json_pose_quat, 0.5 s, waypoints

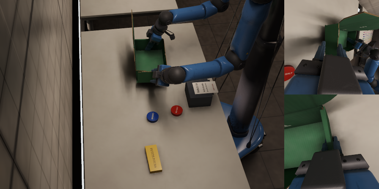R 484 -133 923, 40 -6 -91, -5 -100 4, 15. L 488 203 1034, 34 -66 -67, -19 -75 64, 40. Base. Camera 650 1415 2299, -6 -66 -75, -100 9 0
{"right": {"position": [0.484, -0.133, 0.923], "rotation": [0.025, 0.978, -0.022, 0.207], "gripper": 0.015}, "left": {"position": [0.488, 0.203, 1.034], "rotation": [0.355, 0.914, -0.026, 0.196], "gripper": 0.040}, "base": [0.000, 0.000, 0.000]}

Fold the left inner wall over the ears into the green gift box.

{"right": {"position": [0.485, -0.134, 0.919], "rotation": [0.030, 0.976, -0.019, 0.216], "gripper": 0.012}, "left": {"position": [0.497, 0.154, 0.985], "rotation": [0.403, 0.893, 0.062, 0.189]}}
